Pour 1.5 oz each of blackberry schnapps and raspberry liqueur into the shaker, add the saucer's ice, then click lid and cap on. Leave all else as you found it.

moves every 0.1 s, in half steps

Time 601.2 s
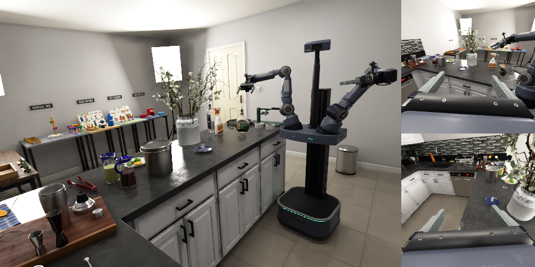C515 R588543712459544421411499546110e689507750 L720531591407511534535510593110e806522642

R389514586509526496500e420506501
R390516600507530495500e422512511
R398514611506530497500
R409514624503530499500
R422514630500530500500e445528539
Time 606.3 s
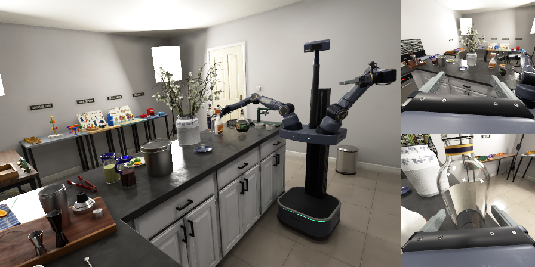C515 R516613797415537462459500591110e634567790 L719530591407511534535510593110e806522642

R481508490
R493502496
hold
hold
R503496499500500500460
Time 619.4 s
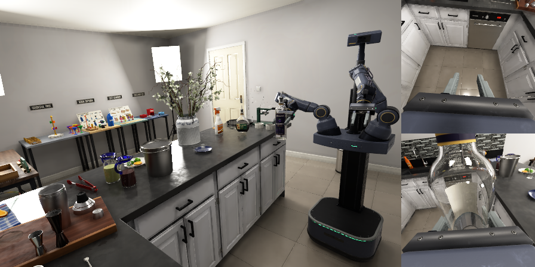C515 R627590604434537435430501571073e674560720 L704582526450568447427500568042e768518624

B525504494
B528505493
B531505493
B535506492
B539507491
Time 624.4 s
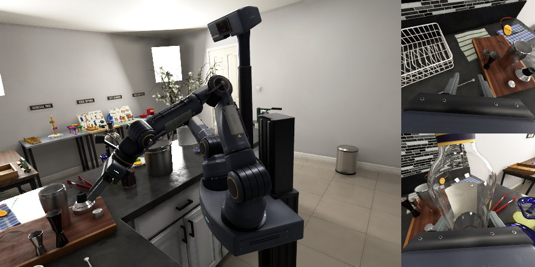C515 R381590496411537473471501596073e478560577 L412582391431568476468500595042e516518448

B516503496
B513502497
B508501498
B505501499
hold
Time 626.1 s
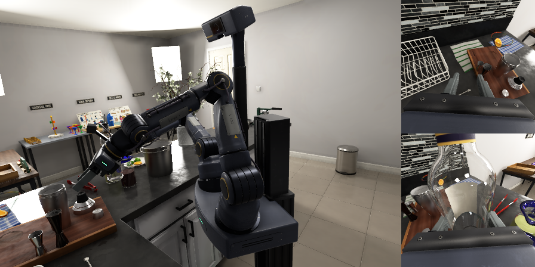C515 R377590496411537474472501596073e473560575 L406573392424561479472498596042e515515442

L496422500500506525500e545474454
L498416499500506525500e548474448
L500410496501506528500e551476439
L501410489502506530500e551478430
L505412482505504530500e548480419
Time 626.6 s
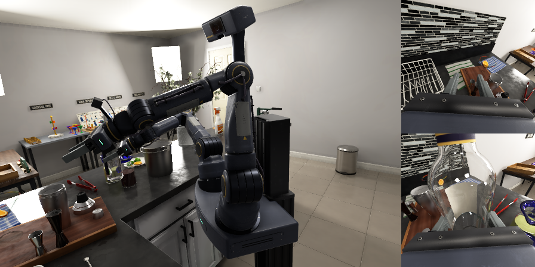C515 R377590496411537474472501596073e473561575 L404548391409538485480489597042e529508426

L506418476507502529500e543484410
L504426471508500527500e537490400
L503440465507498524500
L500454462508498523500e517500387
L495474459509496516500e506508383
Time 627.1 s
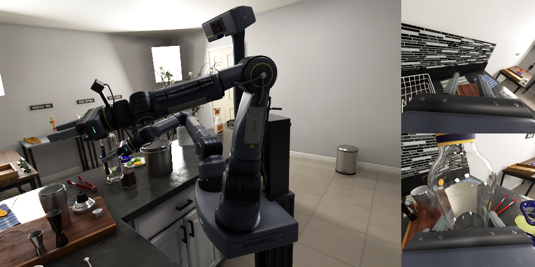C515 R377590496411537474472501596073e473560575 L404531382402517486483478596042e538506400

L488492459512494511500e490516382
L479514462512494507500e476522388
L473530470511496501500e460528393
L465548481509496496500e447534399
L460566495507496490500e433538412
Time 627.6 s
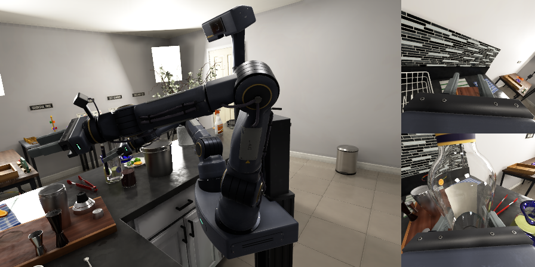C515 R377590496411537474472501596073e473560575 L396540374403518483478468592042e530512370

L459580510505498487500
L460588520502500483500
L462598534500502479500
L467604546496504478500
L474604554493504476500e409544479
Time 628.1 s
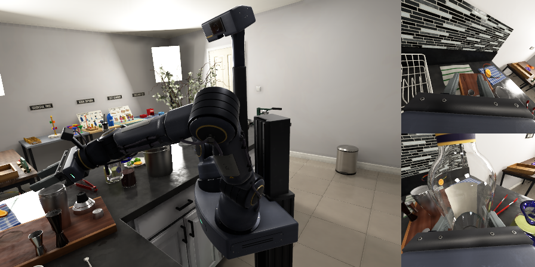C515 R377590496411537474472501596073e473560575 L385566383408536484474473593042e507524355

L480602559491506475500e411544489
L487600563491508475500e414544500
L495590561489506478500e423540509
L500582559488508480500e429536514
L503574554490508481500e439532517
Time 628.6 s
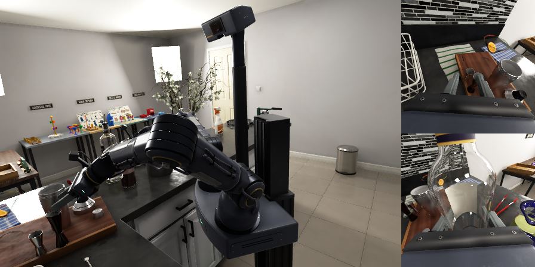C515 R377590496411537474472501596073e473560575 L381592400417553485476489596042e485535356

L506566548491508484500e447530519
L510554541490506485500e456526519
L511544535490506488500e464520517
L509532525493504492500e473516513
L506520514496504495500
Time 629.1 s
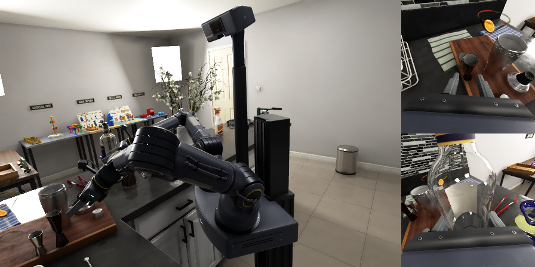C515 R377590496411537474472501596073e474560575 L383605410422561485480499598042e474541360

L504508505
hold
L504498500
hold
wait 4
L503496499
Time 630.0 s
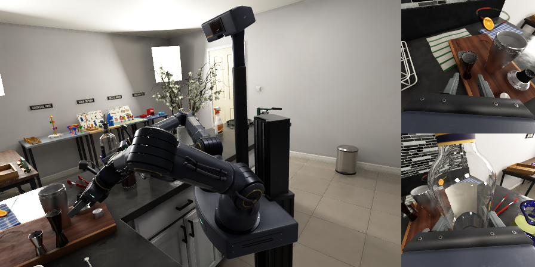C515 R377590496411537474472501596073e473560575 L383606411422561485481500598042e473542361

hold
hold
hold
L495508497
L487520495
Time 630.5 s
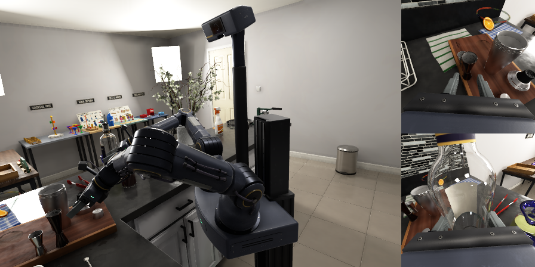C515 R377590496411537474472501596073e473560575 L383606411422561485481500598042e472542361

L472540492
L460552490
L451562490
L448560488
L454548489
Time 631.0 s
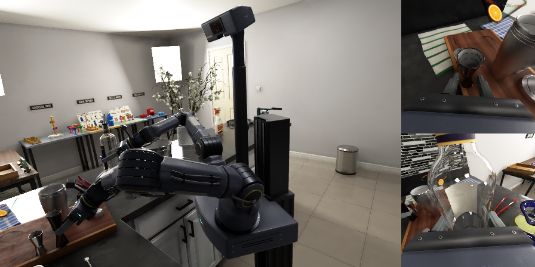C515 R377590496411537474472501596073e473560575 L371621409423562485481500598042e463553363

L462538491
L474524493
L485514494
L495504497
hold
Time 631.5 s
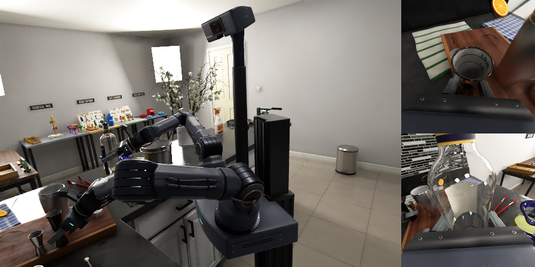C515 R377590496411537474472501596073e474560575 L363628407422561485481500598042e459559364

hold
L504498497500498500460
L504498497500498500460
L503498499500500500460
L503498499500500500462
hold
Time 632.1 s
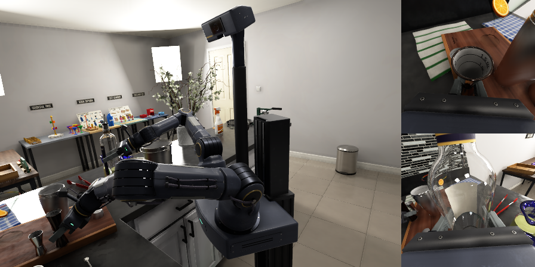C515 R377590496411537474472501596073e474560575 L363628407423562484480500598023e459559365

hold
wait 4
R505484496 L503484499
R503468490 L503464499
R498446478504498502500 L508438502502502501500
R493434467507496504500 L512418507502504501500
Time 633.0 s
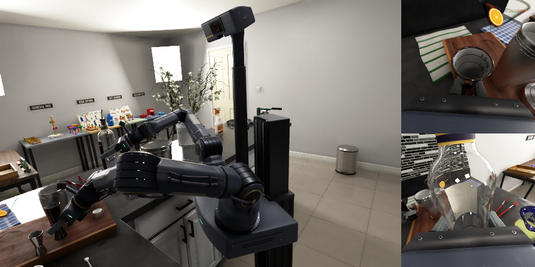C515 R376583493411537474471499596073e474555573 L364618408422561486481500598023e461555364

R478450457519492508500 L524408519500506500500e526454498
R459476453527490512500 L536404535500510500500
R449492455531486514500 L541406542500510500500
R453500457532486512500 L543408543500512500500
R455502458534486513500e444508461 L545406544500512500500
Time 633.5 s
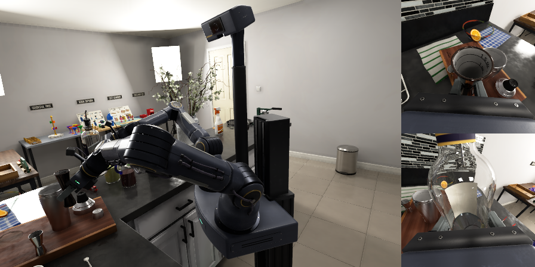C515 R363579481410534473463471588073e461548562 L374593418421561493491500600023e470541365

R457502457532486512500e447512463 L541416538500510500500
R456502459532486512500e452506459 L532436533500508500500
R456500459534486513500e455500456 L523454521500506500500
R463496467533488515500e465496459 L511478508
R472490472533492515500
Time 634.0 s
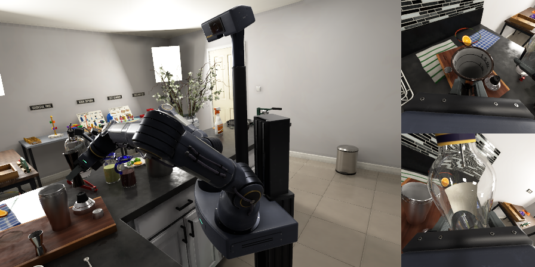C515 R351580470409531472459441570073e449550552 L380580424421562497496500600023e476534366

R481484481534494516500
R489478487535496519500
R495474493534498518500
R500472496534498518500
R503470499533498520500
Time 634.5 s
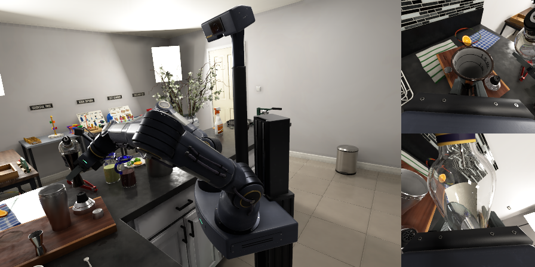C515 R348574468405523478469417546073e447545544 L380580424421562497496500600023e476534366

R503470499533500520500
R505470496531500519500
R508470493527500517500
R507476495523500512500
R506484494514500508500e495500493
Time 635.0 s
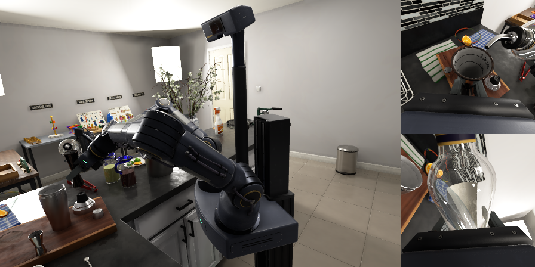C515 R348569467403515482481405525073e448540540 L380580424421562497496500600023e476534366

R504490497507500504500
hold
hold
R504494500501500503500
hold
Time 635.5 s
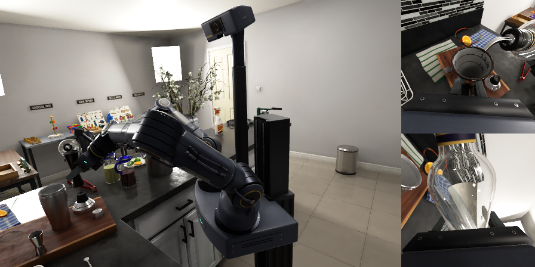C515 R348568467402513483483404522073e447541541 L379580424421562497496500600023e476534366

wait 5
R504496500
hold
hold
hold
R503486499505500503500
R503474499511500506500
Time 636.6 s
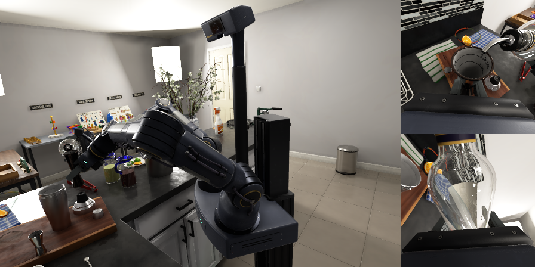C515 R348568467402513483484404521073e448541541 L379580424421562497496500600023e476534366

R500458500518500509500
R500444500525500513500
R501430498529500518500
R502424496533500520500
R506424494533500520500
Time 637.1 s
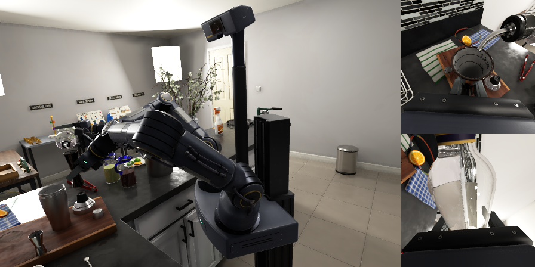C515 R348553467401504485497400498073e452533537 L380580424421562497496500600023e476534366

R509424491533500520500
R511424488533500520500
R514428482531500519500e510484485
R517428477531500519500
R518430475531500519500
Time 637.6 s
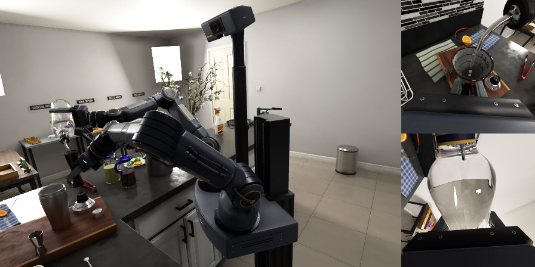C515 R350532462402489483516408465073e457527532 L379580424421562497496500600023e476534366

R519438474527500517500
R519444474526500516500
R515462481517500511500
R508476489508500506500
R505488496504500502500
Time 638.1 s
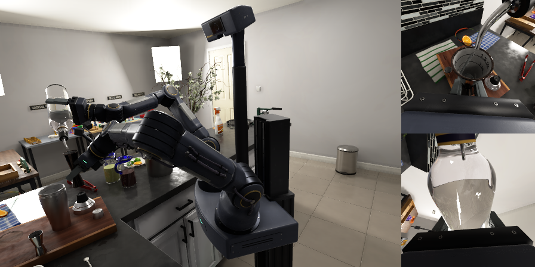C515 R353522457404482481526418449073e459524529 L380580424421562497496500600023e476534366

hold
R504494500
hold
hold
hold
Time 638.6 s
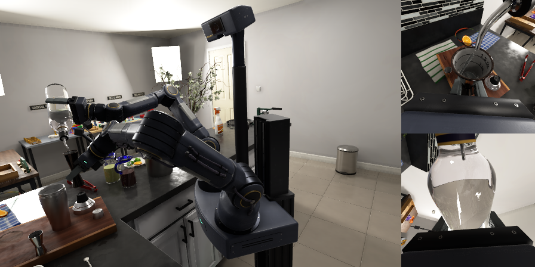C515 R353522457404482481526418449073e459523529 L380580424421562497496500600023e476534366

hold
hold
hold
hold
hold
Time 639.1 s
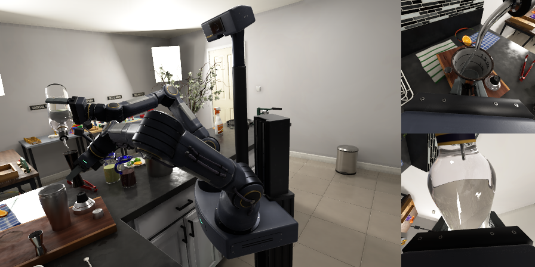C515 R353522457404482481526418449073e459523529 L380580424421562497496500600023e476534366

hold
hold
hold
hold
hold
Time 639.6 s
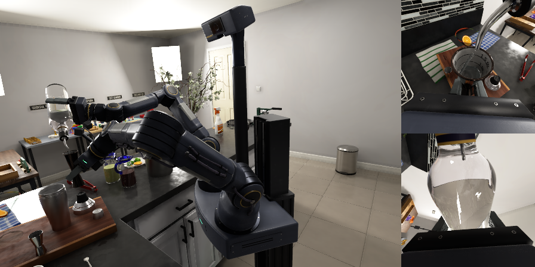C515 R353522457404482481526418449073e459523529 L379580424421562497496500600023e476534366

hold
hold
hold
hold
hold
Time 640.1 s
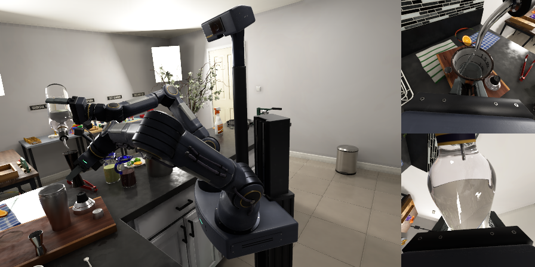C515 R353522457404482481526418449073e459523529 L379580424421562497496500600023e476534366

hold
hold
hold
hold
hold
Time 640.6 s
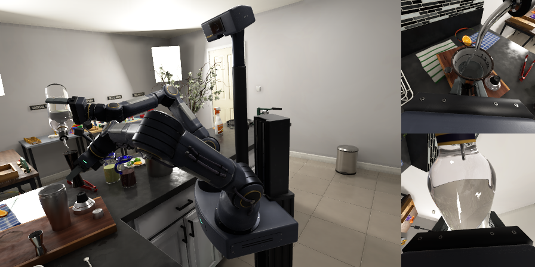C515 R353522457404482481526418449073e459523529 L379580424421562497496500600023e476534366

hold
hold
R500504504496500498500
R499514511491500495500
R493526517484500492500
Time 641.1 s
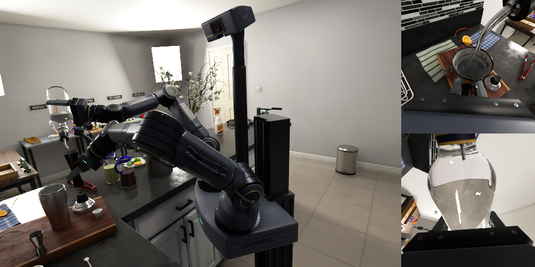C515 R353525458403483482524415453073e459524529 L379580424421562497496500600023e476534366

R490538524477500488500
R488550527471500482500
R489558526469500481500
R491562522467500480500e476528519
R492564519467500480500e475532518
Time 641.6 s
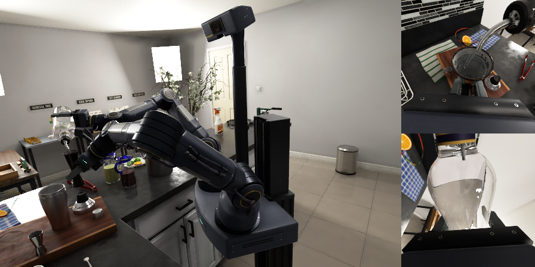C515 R349541465401495485508403479073e456528534 L379580424421562497496500600023e476534366

R494564515467500480500e476528515
R498566508467500480500
R501566503469500481500
R502566501471500482500
R504560497472500485500
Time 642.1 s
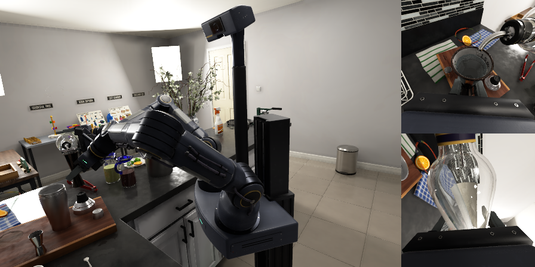C515 R348560467402509484490401511073e450536538 L379580424421562497496500600023e476534366

R507548495477500488500
R507532495485500490500
R507518495492500494500
R505504496498500499500
hold
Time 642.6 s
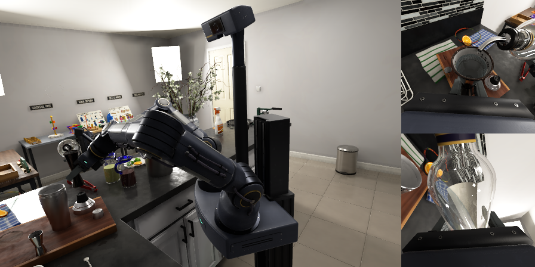C515 R348568466402514483483404522073e447540539 L380580424421562497496500600023e476534366

hold
hold
hold
R504494502500500500500 L501496498
R503498504496500498500 L496498491500502500500
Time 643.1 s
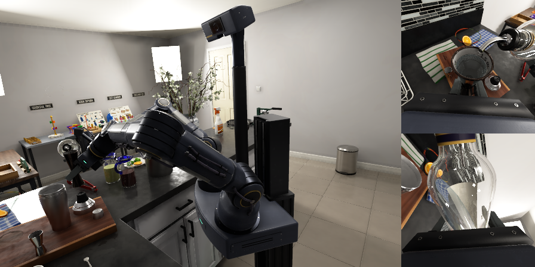C515 R348568466402514483483404523073e447540540 L379580424421562497497500600023e476534366

R501504503491500495500 L487500482500504500500
R501512503482500491500 L472500467500508500500
R500518504474500486500 L457502452500510500500
R501520503470500484500e492526519 L452504445500512500500
R504520502471500482500e493526517 L456502447499512502500
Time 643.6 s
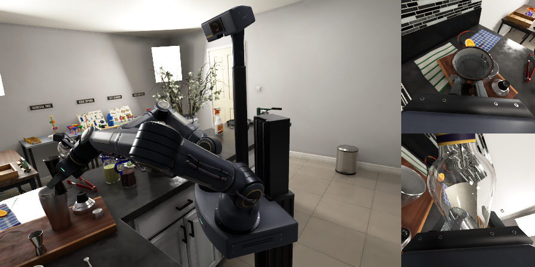C515 R347574467405522479471415544073e446544543 L368582413422562504505500600023e475539361

R504520500471500482500e495520513 L468500463
R506514501472500485500e497516514 L483498477500504500500
R510506507470502484500e503510515 L494498490
R513496514470504484500e511504517
R521476520469506486500e521492520
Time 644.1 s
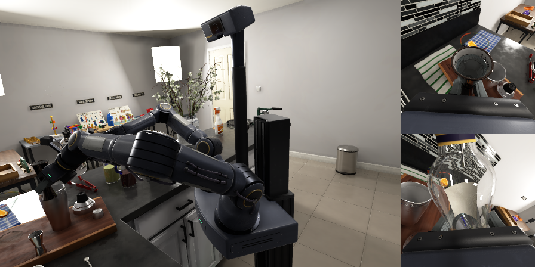C515 R349576469409530473459438567073e448548548 L364582409422562506508500600023e474542359

R526462527470510489500e532480521
R532446537472512489500
R537434545470516489500
R540436548472516489500
R541446551471516491500
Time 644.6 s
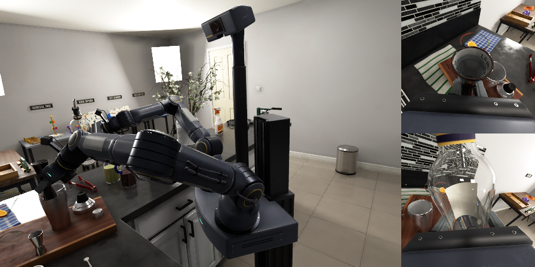C515 R357564479409533475463463585073e461538554 L364582409422562506508500600023e474542359

R540460553469518490500e556480523
R539472550470518489500
R539482550472516489500
R536488544475514491500
R528492533480512494500
